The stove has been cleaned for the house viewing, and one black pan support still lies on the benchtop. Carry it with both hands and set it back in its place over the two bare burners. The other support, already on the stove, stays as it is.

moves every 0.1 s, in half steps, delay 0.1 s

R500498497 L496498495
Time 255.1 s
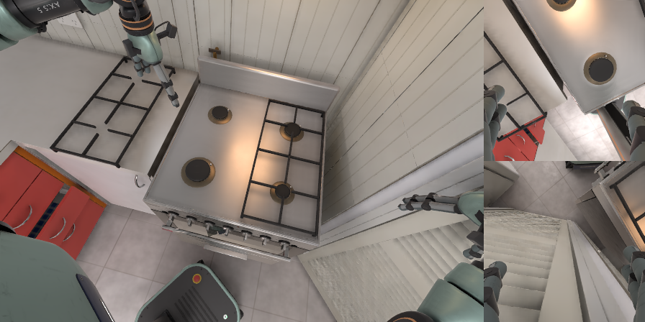C561 R616617275500600500433500574126t500425646i512574647m488574647e560585224 L452606364500600500567500426126t500575645i512426647m488426647e381561328

R500500497
Re498490499 L496500495e501498498
Re497484498 Le500490497
Re497478498 Le501486496
Re495476496 L496498495e501490496
R498498496e497476498 L496496495e504492495
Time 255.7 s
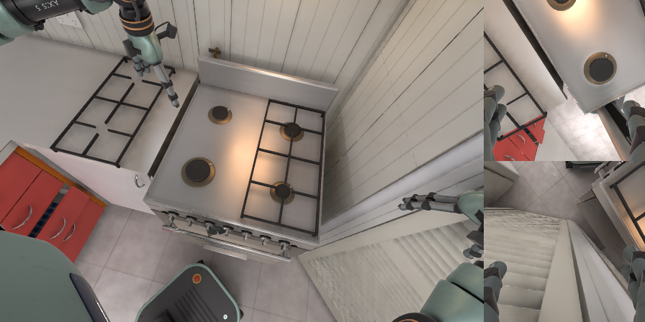C561 R616617275500600500433500574126t500425646i512574647m488574647e560582224 L452607364500600500567500426126t500575645i512426647m488426647e381559328

Re498482499 Le502498497
hold
hold
hold
hold
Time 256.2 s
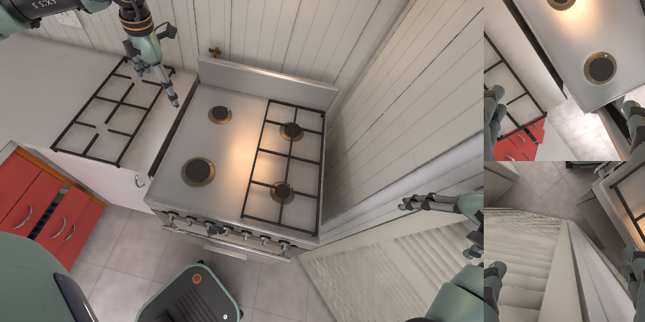C561 R616617275500600500433500574126t500425646i512574647m488574647e559579223 L451607364500600500567500426126t500575645i512426647m488426647e381556327

hold
R495502496502498501500t500505500i500495500m500495500 L497498498t500495500i500505500m500505500
R490510497502496504500t500512500i500488500m500488500 L495500504501498498500t500488500i500512500m500512500
R476526499504492511500 L492508514501494498500t500488500i500512500m500512500
R463542502505486516500t500510499i500490499m500490499 L488514526501492498500t500490500i500511500m500511500
R449554501509482522500t500507499i500490499m500490499 L484522533501490496500t500493500i500511500m500511500
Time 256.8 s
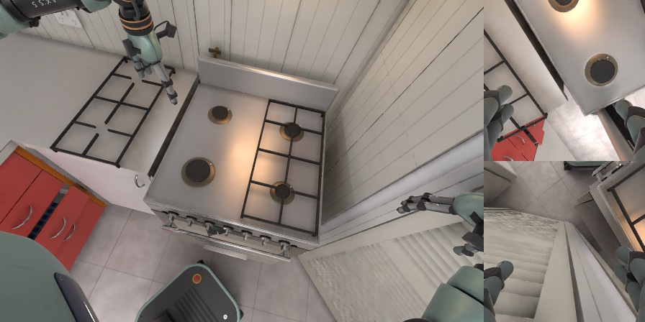C561 R613620276497600501431497572112t500435646i512563647m488563647e558581223 L451607366500600500569500427112t500565646i512436647m488436647e381556327

R440558502511480526500t500506500i500489500m500489500 L480524540501488496500t500494500i500511500m500511500
R434558500512480527500t500506500i500488500m500488500 L477528540502486497500t500494500i500511500m500511500
R434554500512480527500t500506500i500487500m500487500 L475528539502486497500t500494500i500511500m500511500
R431552498514480528500t500507500i500488500m500488500 L471530538503486500500t500493500i500511500m500511500
R430548497515482529500t500508500i500488500m500488500 L469532537503486500500t500492500i500511500m500511500
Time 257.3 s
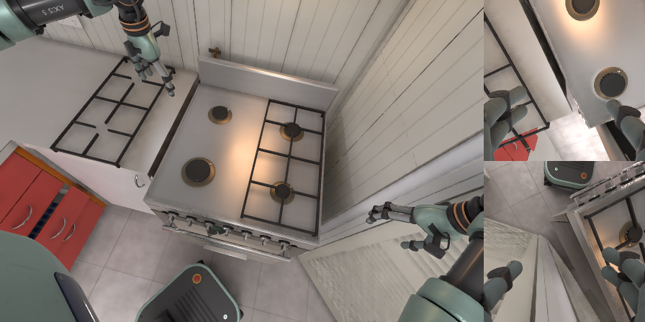C561 R597635277474596507422475558086t500445645i512548647m488548647e554588219 L446615377504600501576498435087t500555646i512451647m488451647e381560326

R428544495515484529500t500509500i500488500m500488500 L466536534503488500500t500492500i500512500m500512500
R428540495517484528500t500509500i500494500m500494500 L462536534503488500500t500491500i500512500m500512500
R426538494519486527500t500509500i500495500m500495500 L460536532503486500500t500491500i500511500m500511500
R426534491519486527500t500509500i500496500m500496500 L458538531502486501500t500491500i500505500m500505500
R427530490518488529500t500508500i500499500m500499500 L457540527500488503500t500489500i500504500m500504500
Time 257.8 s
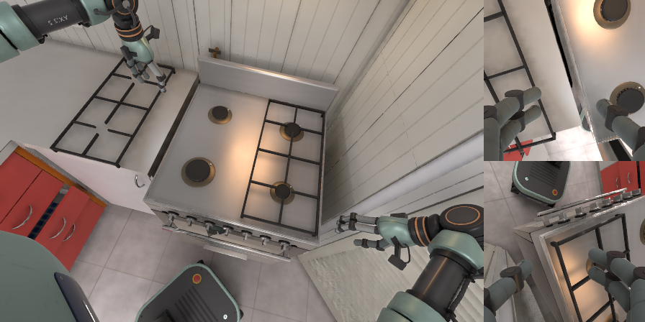C561 R578646277449585514425448540061t500457646i512535647m488535647e549596214 L437625387504600503584498445059t500544646i512468647m488468647e382564325

R427528490520490530500t500507499i500493499m500493499 L453540525502488504500t500488500
R427526487521492529500t500503500i500499500m500499500 L449542524502486504500t500497499i500505499m500505499
R428522485522492527500t500504500i500497500m500497500 L445544519502486504500t500489497i500511497m500511497
R428520485524494528500t500514497i500491498m500491498 L445544516502488504500t500497500i500501500m500501500
R430518487523496530500t500503500i500498500m500498500 L442546513501488506500i500497500m500497500
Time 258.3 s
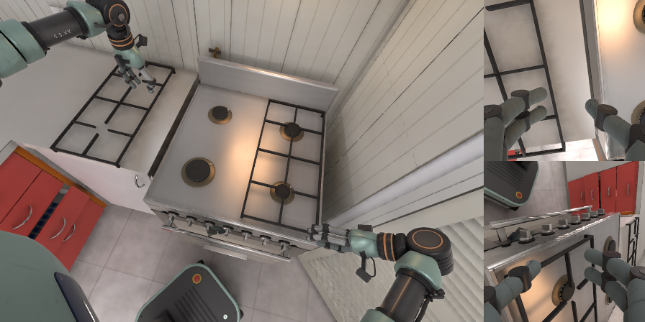C561 R558654274428566522438425522048t500465645i512530646m488530646e542604208 L425636394501600503590501456040t500532645i512475646m488475646e383569324

R432518483523498530500i500502500m500502500 L440548509501488506500t500501501
R435516483524500528500i500506501m500506501 L438548505501488508500
R438516483523502525500t500497501 L436548501501490508500
R439516481523504525500 L432550496500490507500
R440516479525506527500 L428550493498490509500
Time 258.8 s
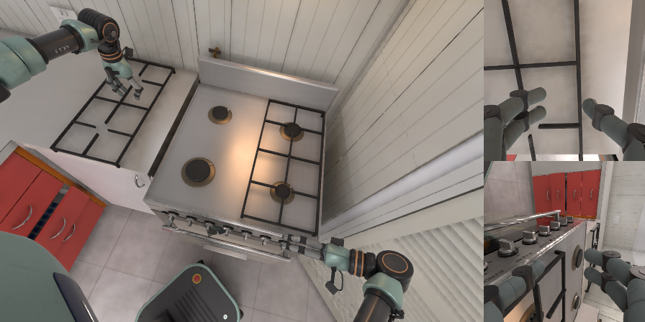C561 R541658271414540532459409504045t500469645i512530646m488530646e535610201 L409650397495600503594506465040t500529646i512472646m488472646e384574322

R443516479525508527500 L429550488498490509500
R451514482523510525500 L434546485498490509500
R456514482520510523500 L436542481499490512500
R465512483517510518500 L446536481498492509500
R475508486513508513500 L459526484498496506500
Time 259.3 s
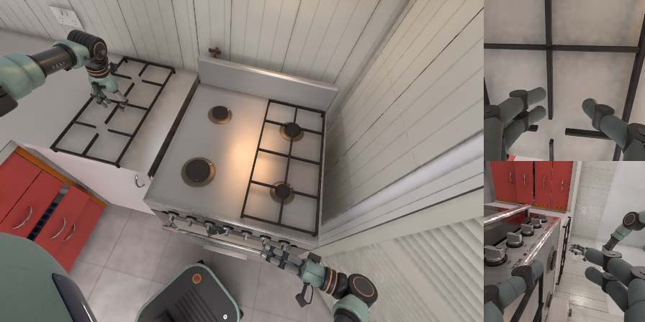C561 R526662267411512544481403487046t500468646i512531646m488531646e528614195 L390663395487599500596512474040t500529646i512472646m488472646e386578320

R484504491508506509500 L474514488499498504500
R492500494 L486504492
R498500496502500501500
L500498497
R500498497
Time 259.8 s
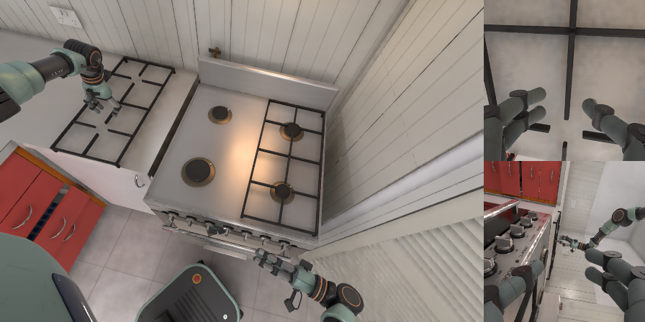C561 R523663265412503548487403481046t500468646i512531646m488531646e526615193 L384667392484599498596515476040t500529646i512472646m488472646e386580320

hold
hold
hold
hold
R501498496 L499494494
R499496494 L499492494
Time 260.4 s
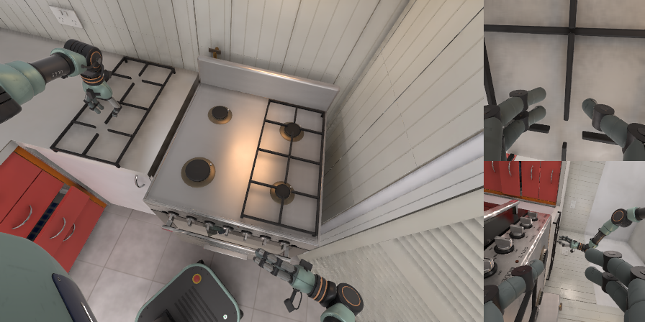C561 R523663265412502548487403481046t500468646i512531646m488531646e526615193 L384667392484599498596515476040t500529646i512472646m488472646e386580320

L499494494
hold
hold
hold
L502514494t500495500i500504500m500504500
L503530490
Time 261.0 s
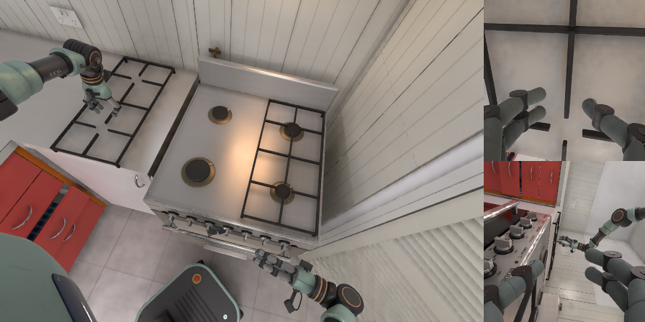C561 R523662265412502548487403481046t500468646i512531646m488531646e526616193 L384667392484599498596515476040t500529646i512472646m488472646e385579319

L500542490499498502500t500495500
L498542493t500495500i500504501m500504501
L499532494t500495500i500504501m500504501
L498516496t500495500i500504500m500504500
L498504496t500495500i500506500m500506500
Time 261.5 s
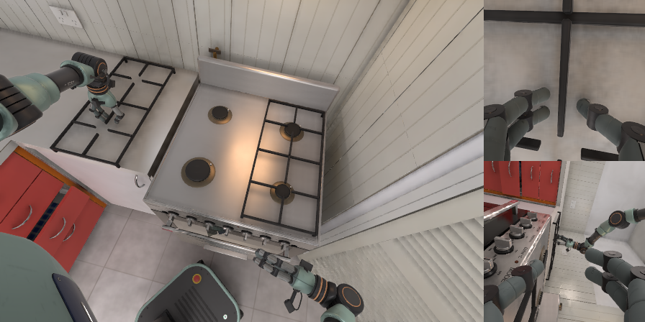C561 R523662265412503548487403481046t500468646i512531646m488531646e526616193 L384677391483599498596516476028t500521645i512477647m488477647e393585320

Lt500495500i500506500m500506500
Lt500495500i500505500m500505500
Lt500495500i500506500m500506500
Lt500495500i500506500m500506500
Lt500495500i500505500m500505500
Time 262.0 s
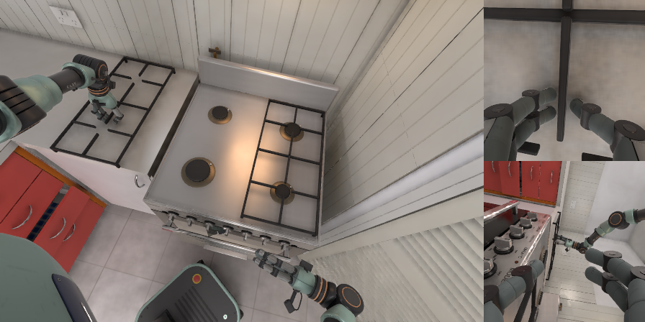C561 R523662265412503548487403481046t500468646i512531646m488531646e526616193 L384678391483599498596516476013t500514645i512484647m488484647e393586320

Lt500495500i500506500m500506500
Lt500495500i500506500m500506500
Lt500495500i500506500m500506500
Lt500499500i500501500m500501500
Lt500493497i500506497m500506497
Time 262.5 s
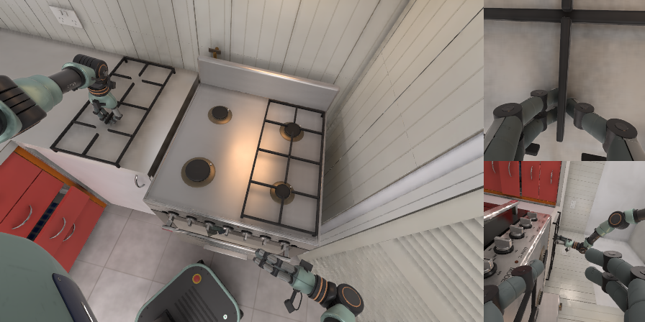C561 R523662265412502548487403481046t500468646i512531646m488531646e526616193 L384678391483599498596516476000t500507645i512492647m488492647e393586320

Lt500484492i500513494m500513494
L500494497t500476486i500520490m500520490
L500490497t500476485i500519490m500519490
L498486499497500500500
L498484499
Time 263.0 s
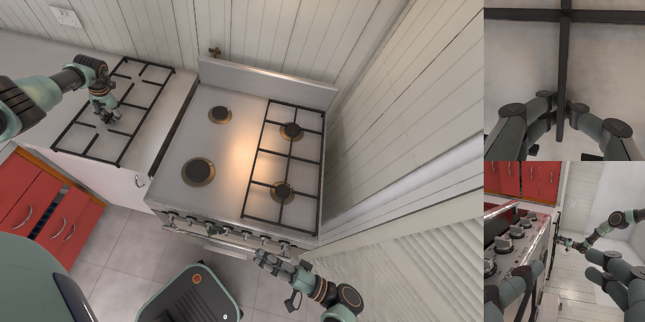C561 R523662265412503548487403481046t500468646i512531646m488531646e526616193 L384678391483599498596516476000t500502644i512498645m488497645e393586320

hold
hold
hold
hold
L500488493
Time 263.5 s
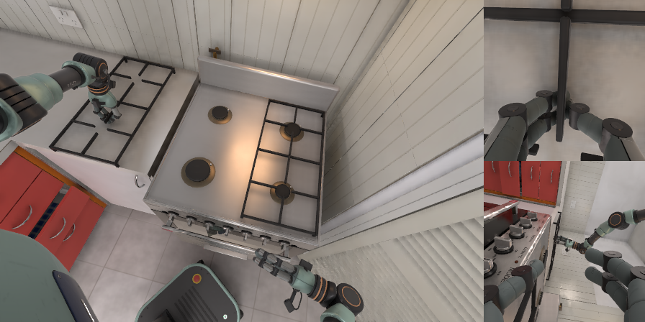C561 R522662265412503548487403481046t500468646i512531646m488531646e526616193 L384677391483598496596515476000t500502644i512498645m488497645e394585320

L501488486m500518490
L497488470499498502500
L498488453499496502500
L501488440499494502500
L505482434499492502500
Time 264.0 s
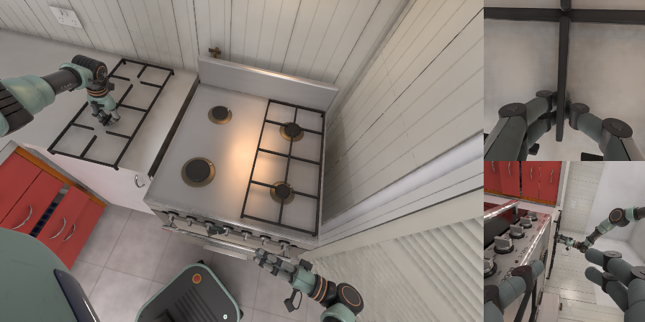C561 R523663265412503548487403481046t500468646i512531646m488531646e526616193 L383677386482598495596516477000t500502644i512498645m488497645e387584317

L509482432496490502500
L511486433496490502500
L514490433497490500500
L517490432499490502500
L518490433499490502500
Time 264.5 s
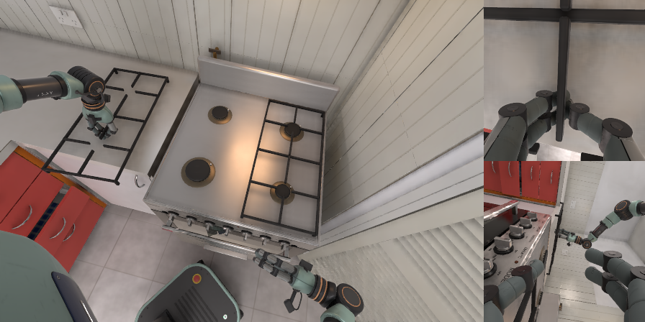C561 R523662265412503548487403481046t500468646i512531646m488531646e526615193 L386676370481598492597517484000t500502644i512498645m488497645e373575311

L521492433497490500500
L523490434497490500500
L523490437497488500500
L525490438496488502500
L529492436496488502500
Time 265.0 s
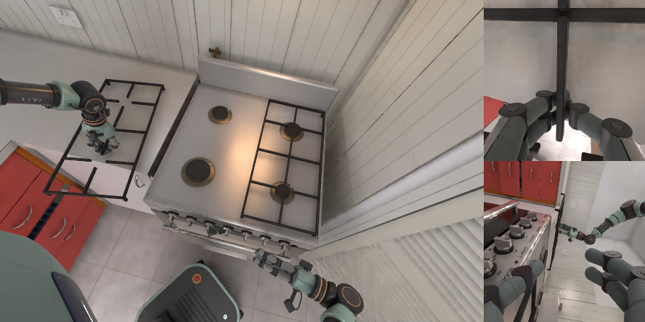C561 R522662265412503548487403481046t500468646i512531646m488531646e526615193 L391676354481598489598518493000t500502644i512498645m488497645e368565312

L529492439497488500500
L527490445499490502500e493506490
Re504496505 L524490455499492502500e495512486
L522492464498492499500e496512492
Re502508501 L511492479e498504499
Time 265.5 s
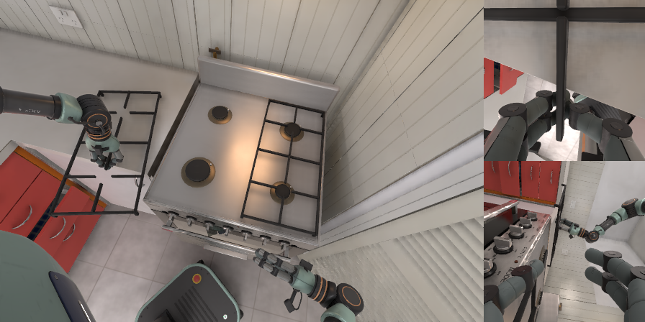C561 R523662265412502548487403481046t500468646i512531646m488531646e527614193 L398676340480597485598520502000t500502644i512498645m488497645e366564309

L507492488500498500500e499500504
Le502500504
Re500504500 Le500498503
R501498496e498504499 Le501498506
Re498506499 Le501498506
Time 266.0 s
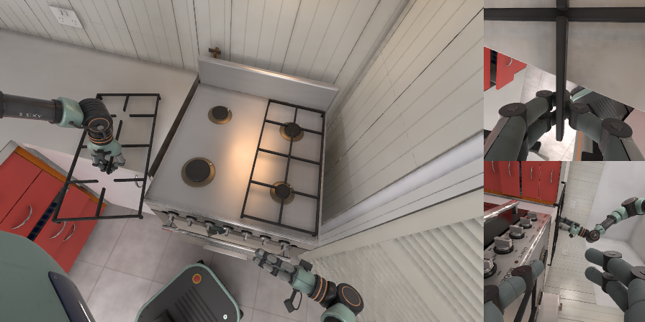C561 R522662265412503548487403481046t500468646i512531646m488531646e527614193 L400676337481597484598520504000t500502644i512498645m488497645e366565308

Re498506499 Le501496506
Re498506499 Le501496506
Re498506499 Le501498506
Re498508499 L504490495500498500500e504500505
L512490491500496500500e502506504
L523490483500492500500e501518496
Re500506500 L536490472500490500500e499530484
L545492461497486500500e502540481
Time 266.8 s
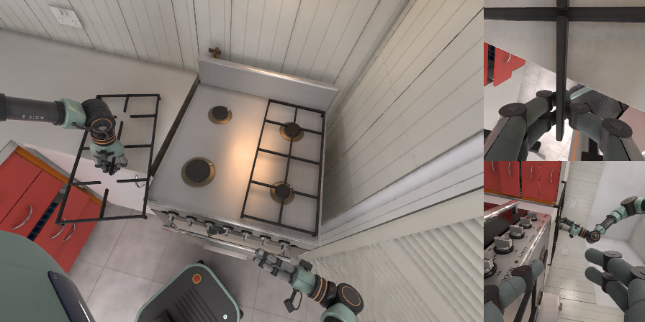C561 R522662265412503548487403481046t500468646i512531646m488531646e527614194 L403676335481597483598520507000t500502644i512498645m488497645e366567307

L551490456497484500500e505546476
L552490455497482500500e506548472
L552492455497484500500e510550470
R500500497 L551492456497484500500e513552470
R497502498 L554490456497484500500e517554468
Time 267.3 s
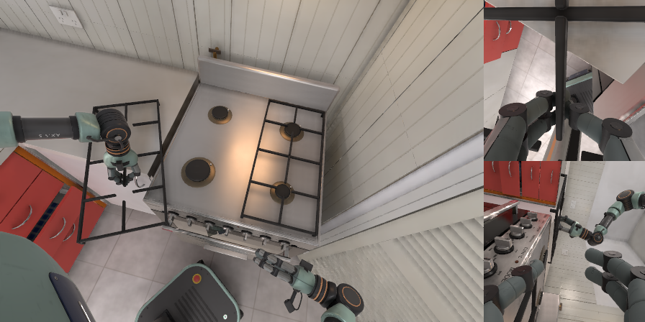C561 R523663265412503548487403481046t500468646i512531646m488531646e527614193 L416676325483596479596521520000t500502644i512498645m488497645e368579299

R494504498 L554490456498484499500e520556465
R493508500498502499500 L554492456498486499500e524556463
R490510500 L556492457497486500500
R487514500497502498500 L556490457497486500500
R486516502497502498500 L556490460496486499500
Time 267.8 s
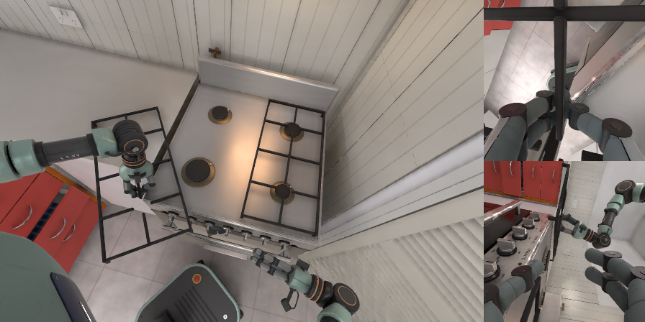C561 R521665266413503549486403482046t500468646i512531646m488531646e526615194 L430675314486596475592522532000t500502644i512498645m488497645e374593289

R484516501497502498500 L556492460496486499500
R486516502498502499500 L558492461497486500500
R484516501497504498500 L559492459497484500500
R487514500 L558492464497486500500
R487514500498502499500 L558492464497486500500
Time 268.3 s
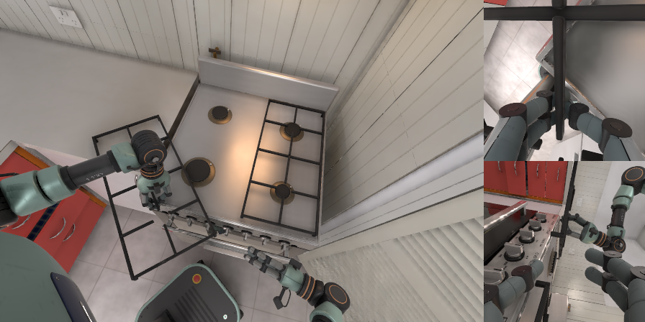C561 R517670267414507551484402485046t500468646i512531646m488531646e524615194 L445675305490595470587523544000t500502644i512498645m488497645e385606278

R492510501498502499500 L556492467498488499500
R493506500 L554494469497488498500
R494504498 L544494476498490499500
L533492480497492500500
L520492487
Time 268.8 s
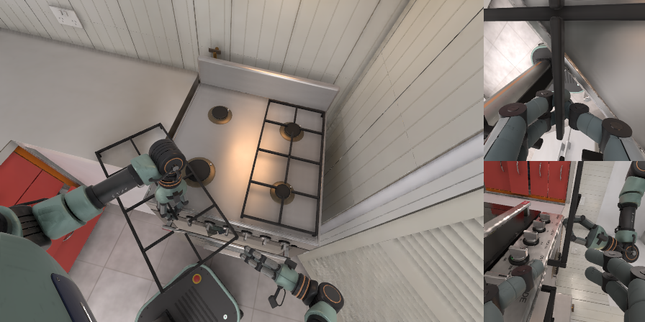C561 R515672268415508552483402487046t500468646i512531646m488531646e523615195 L458676298493594468582524552000t500502644i512498645m488497645e399614267

L510492493498498499500
hold
hold
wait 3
L498494499
hold
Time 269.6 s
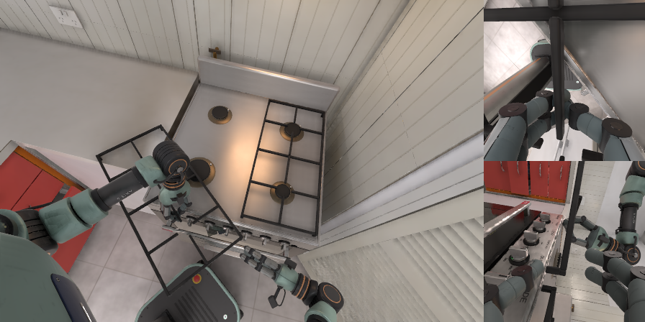C561 R515672268415508551483402487046t500468646i512531646m488531646e523615195 L460675297494594467582524552000t500501644i512498645m488497645e402615266

hold
Lm500519489
hold
R497498500t500504500i500496500m500496500
R487500510502502501500t500505500
R473502522504502501500t500505500i500495500m500495500
R460502530506504502500t500505500i500496500m500496500
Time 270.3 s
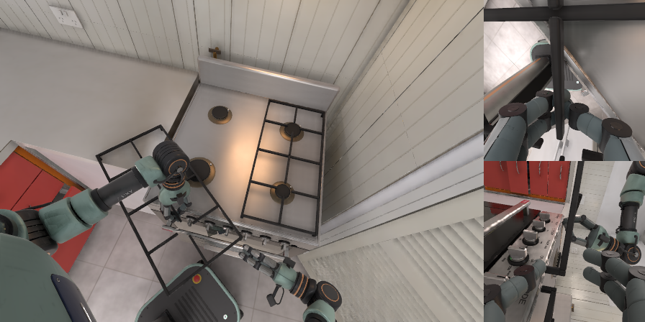C561 R513672269415507552483402486040t500471646i512528646m488528646e523615196 L460676297494594467582524552000t500501644i512498645m488497645e402615266

R454500530508504503500t500505500i500496500m500496500
R459500524505504504500t500505500i500496500m500496500
R467498520503504502500t500505500i500496500m500496500
R479500511t500505500i500496500m500496500
R488498506503502500500t500505500i500496500m500496500
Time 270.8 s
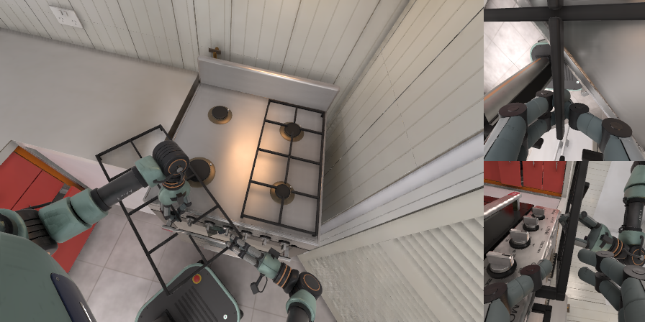C561 R504673277417503555485403482027t500478646i512522646m488522646e519614200 L460676297494594467582524552000t500501644i512498645m488497645e402615266

R497498500t500505500i500496500m500496500
R498498496502500501500t500505500i500496500m500496500
Rt500505500i500496500m500496500
Rt500505500i500496500m500496500
Rt500505500i500496500m500496500
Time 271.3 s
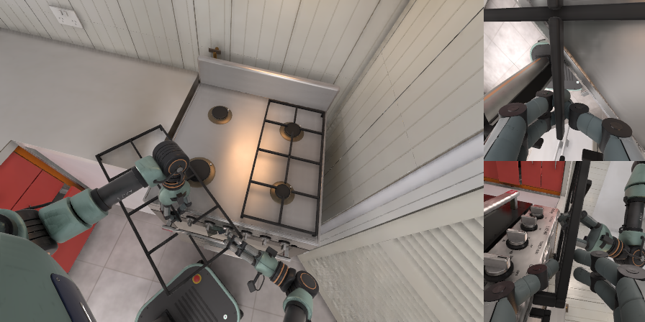C561 R503673277417502555486403481014t500486646i512517646m488517646e518614201 L460676297494594467582524552000t500501644i512498645m488497645e402615266

Rt500505500i500496500m500496500
Rt500505500i500496500m500496500
Rt500505500i500496500m500496500
R500496497t500504500i500496500m500496500 L500490497
R500492497498500499500i500496500m500496500 L498490499
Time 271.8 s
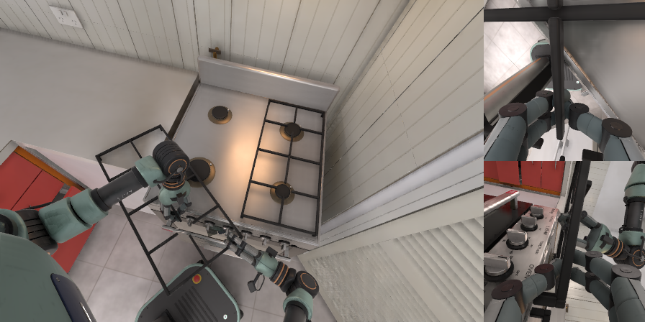C561 R503673277417502555486403481002t500493646i512511646m488511646e518614201 L460676297494594467582524552000t500501644i512498645m488497645e402615266

R500488497i500496500m500496500 L497492500
R497488498498500499500i500496500m500496500 L495494504498498499500
R498490499i500495500m500496500 L489494514
R498492499t500507497i500497499m500497499 L481496525498500499500m500518490
R501494498t500518490i500490495m500491495 L475496536
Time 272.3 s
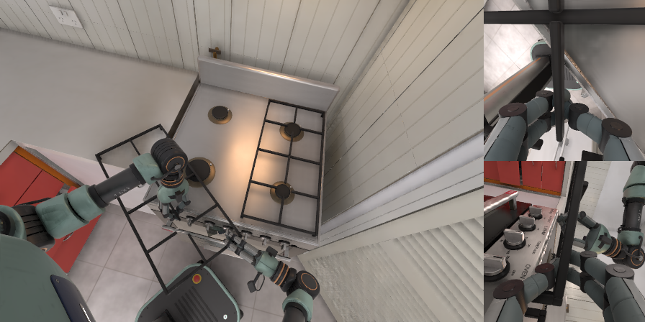C561 R502671277417503555485403483000t500492647i512507647m488506646e515615199 L459675298495594466582524553000t500501643i512498645m488497645e400614268

Rt500528483i500484490m500484491 L471496538
Rt500527483i500482490m500484491 L474496533
L478496526
R504496495501500498500t500522486 L487494513
L493494502
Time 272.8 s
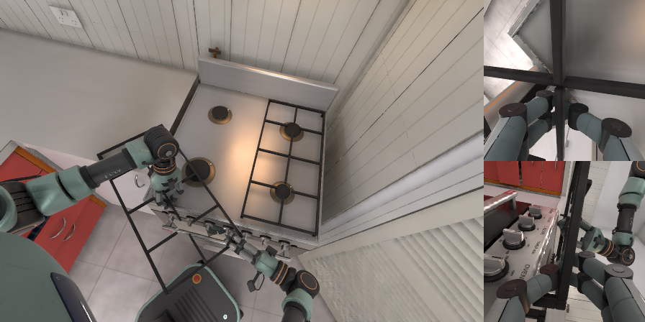C561 R502671278417503555485403483000t500499644i512504645m488502644e515615199 L453675307495594465582524552000t500501643i512498645m488498645e394610278

hold
hold
R502496497508500496500i500483491 L498492499503500500500
R501496496513500493500t500521487 L498490499
R501496496516500492500 L497484498506498499500
R501496496518500493500 L497480498507498500500
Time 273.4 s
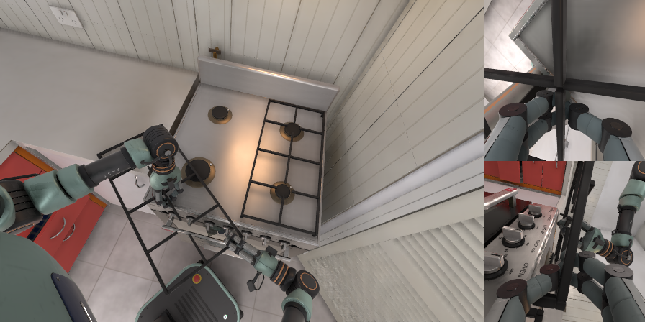C561 R502671278417503556483404479000t500499643i512504645m488502644e515615199 L453675307495594466582523553000t500501644i512498645m488498645e393610279

R501498496518500496500i500482490 L500476497508498499500
R502500494515500497500 L501472498508500499500m500518490
R502500494510500497500 L501476498506500499500
R502500494506500499500i500481490 L501480498
Rt500519488 L501484498i500517491
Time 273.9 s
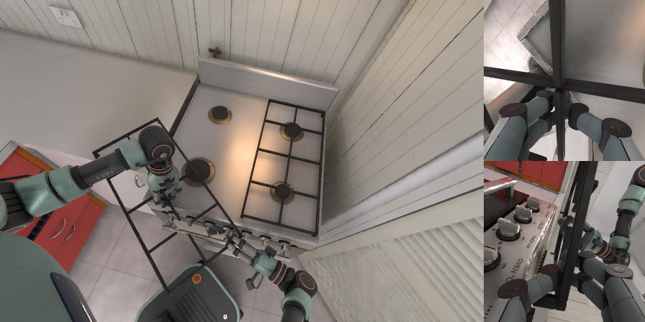C561 R502670278417498556480407468000t500500643i512504645m488502644e517614201 L452672307495596472581520555000t500501644i512499645m488497646e390608278

Ri500481489 L501486498
hold
hold
R504498495 L504486501
R508498496 L509486504501502498500
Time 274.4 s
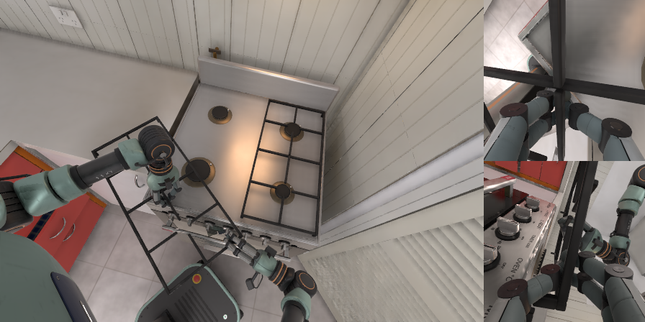C561 R502671278418497557480408467000t500500643i512504645m488502644e517614201 L452672307495596472581520555000t500501644i512499645m488497646e390608278

R516494499501504498500t500519489 L520484513501504498500
R524490505501506498500 L533480523501506498500
R531486509500510500500i500480489 L546472532502508497500t500478485m500519489
R539480515499512502500 L551468539504510495500
R539478515497512500500i500480488 L552470540503512492500
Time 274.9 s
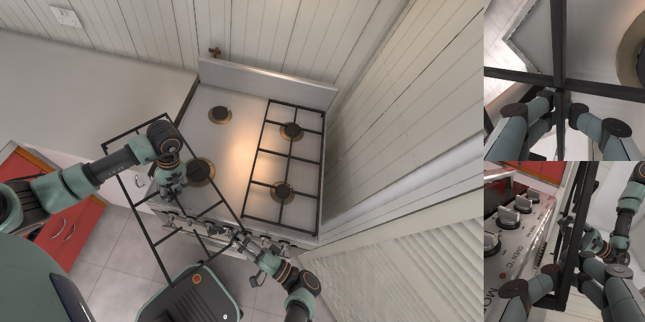C561 R506669281420498560479408468000t500499644i512504645m488502644e518614201 L458670312495596473584519551000t500501644i512499645m488497646e398611280

R539474518496512499500m500485492 L553472543503512492500
R537474518494512501500 L553472543502510491500
R535476517494512501500 L553474543502510491500
R537478518496512499500i500480488 L554476544502510491500
R537480518496512499500 L553476543502510491500
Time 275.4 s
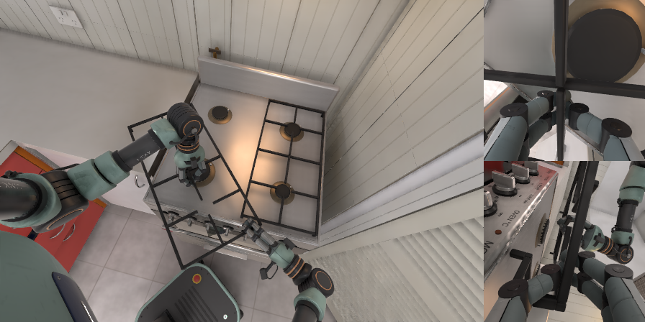C561 R516663287427500569477406476000t500500644i512504644m488502644e517615198 L472666324499597475590512543000t500502644i512499645m488497646e412614287

R537482518496512499500 L556476543503512490500
R537484518497514500500t500518489 L556478543503512490500
R537486518497514500500i500479488 L557482544503510490500
R535490520498512499500t500519488i500483491 L554484544503510490500
R535496520500512500500 L554486544504510491500
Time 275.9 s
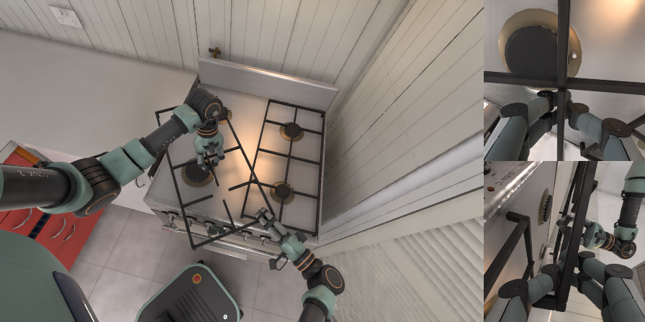C561 R526659294436503577475405483000t500499644i512504644m488502644e517615198 L486664336504597476594504534000t500502644i512499645m488497646e427613294

R534498521500514500500 L554486544504510491500
R533500520501514498500t500518489i500482490 L554486544504510491500
R531498519501512498500 L551488542503510492500
R528500516498512499500 L548492539502510491500
R523500515497510498500 L540496533499508492500
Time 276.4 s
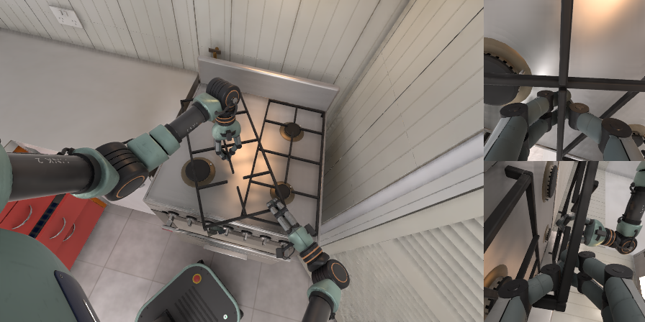C561 R535659301445504584473405486000t500500644i512504645m488502644e522613202 L501664347509597478597497524000t500502644i512499645m488497646e441608301

R516500512494508498500 L529502527496506495500
R510500507492506497500 L518504519494504495500
R503502500492502497500 L510506510492502497500
R499500494494500498500 L500502503494500498500
R499498494 L498500499
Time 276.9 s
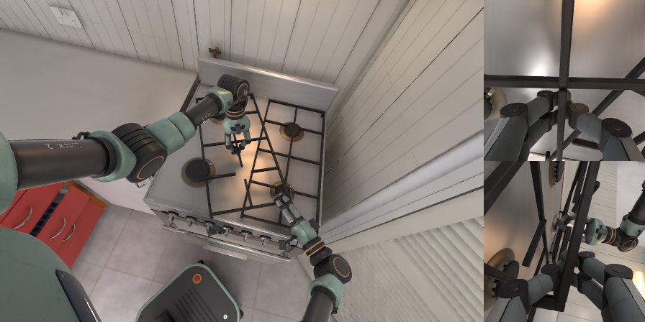C561 R539660306451509587471405494000t500499644i512504645m488502644e522613203 L508668354512595472598493519000t500501644i512499645m488497646e450601308

Rt500520487i500484491 L497498498
hold
hold
Rt500520488
hold
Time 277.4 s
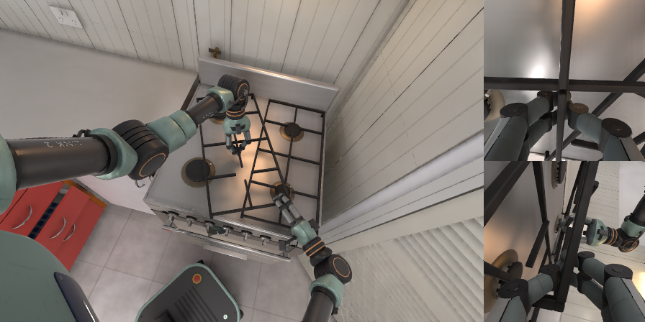C561 R539660305451511587471404496000t500499644i512504645m488502644e522613203 L508668354512595471598493519000t500501643i512499645m488498646e451601309

hold
R498492499497498500500 Lm500518490
R497492500495494504500 L496494499
R494492508488490509500 L493492502497500500500
R489496511483486515500 L492490504494502501500
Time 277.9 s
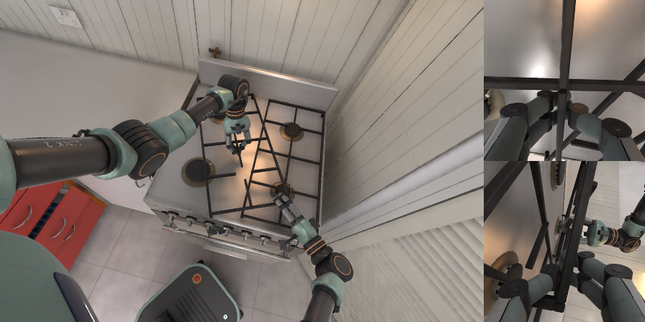C561 R538660306449512585473404498000t500499644i512504645m488502644e522612204 L508668354512595471598493519000t500501643i512499645m488498646e451600309

R476496512483484515500 L486488505496506502500
R467498507486482512500i500484492 L479486504498510503500
R462500501491480506500t500522485 L475486503499512502500
R460500497496480502500t500520486 L473486502500512503500
R458500493501482498500 L472490501502510501500
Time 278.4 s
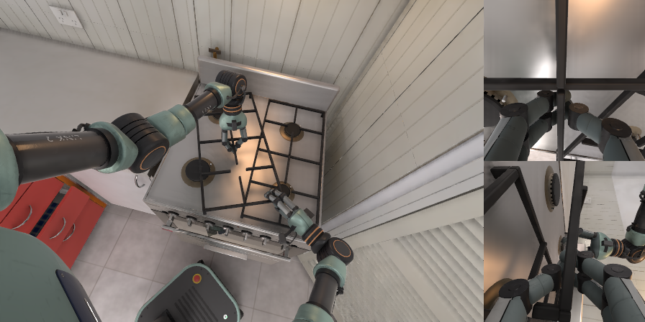C561 R531661309435516575483402507000t500500644i512503645m488502644e527608211 L504667356508594468599495512000t500501643i512499645m488497646e451599312

R460500490504482498500t500520486 L473492502502510501500
R461500488507482498500 L473492502502512501500
R463502489506482495500t500521485 L473494502503512502500
R463504489505482496500t500516490i500488494m500489495 L470498503503512502500
R463502489501484498500 L469498504504512501500
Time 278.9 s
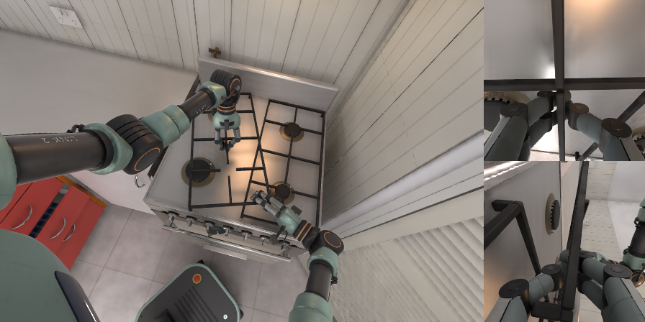C561 R521662307425515564480402500000t500501643i512503645m488502644e529605216 L498668357504595469600496501000t500501644i512499645m488498646e448600312

R469502488498488499500t500519488i500485492m500486493 L470498507504508501500
R476502489497492500500t500521486i500483491m500484492 L472500507503506502500
R484498491 L478498506503504502500
R493496492 L485496503
R500494493498498499500 L488496503502500501500
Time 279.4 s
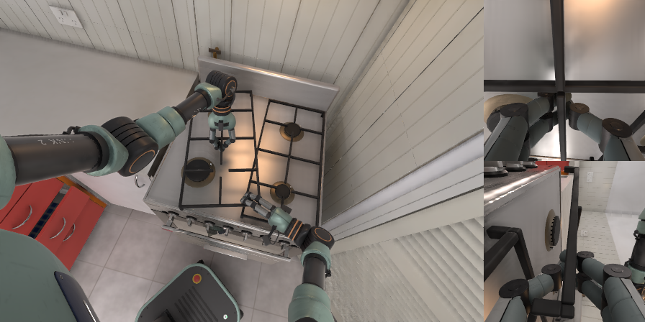C561 R514664306420515558481402499000t500501643i512503645m488502644e531601221 L493670358502596471600496494000t500502644i512499645m488499645e445601311

hold
hold
R503494492 L490494500
hold
hold
